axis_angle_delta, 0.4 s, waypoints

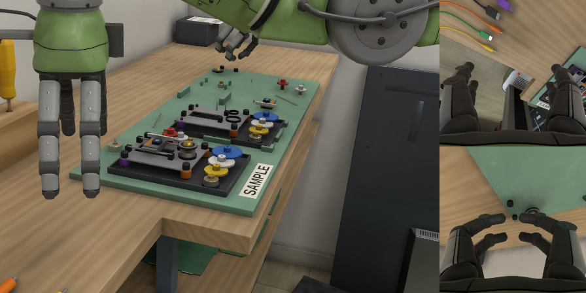R 583 -449 51, 40 -11 -91, 27 96 1, 19, tips 18 -18 131, 18 17 131, -18 18 131, -18 -17 130. L 435 402 143, 0 0 -100, 51 -86 0, 126, tips 18 74 147, 18 -74 147, -18 -74 147, -18 74 147. Base. Camera 120 814 374, 32 -86 -40, -92 -38 6

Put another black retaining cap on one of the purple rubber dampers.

right position: 0.3 -0.6 -1.9; rotation: -0.38 -0.34 0.86 0.5; thumb: 0.0 0.0 0.0; index: 0.0 -0.1 0.0; middle: 0.0 0.0 0.0; ring: 0.0 0.0 0.0
left position: 0.0 0.0 0.0
base: 0.0 0.0 0.0
